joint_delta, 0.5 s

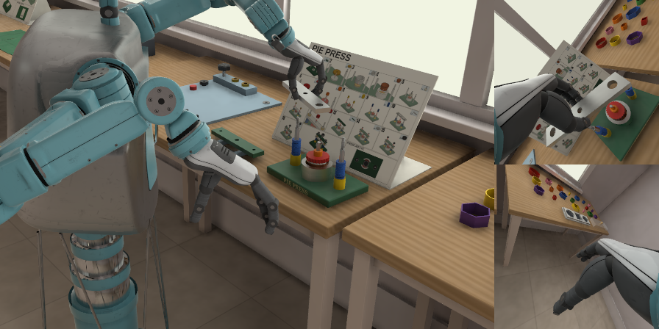R joints 114 128 -78 140 -95 81 -151, 271 -479 222, 0 0 -100, 96 -29 0, 96, tips 15 -12 123, 21 106 124, 4 106 125. L joints 119 23 -98 106 70 -87 95, 522 67 228, 1 0 -100, -98 -19 -1, 33, tips 16 -21 125, 24 -69 126, 7 -70 125. Torso joints 283. Base. Camera 165 -1267 710, 14 89 -44, 99 -15 1

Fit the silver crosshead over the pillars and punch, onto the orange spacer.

R501501503500503502500500 L464357464335503445630485t502485497i499510498m499504499 T499 B500500500
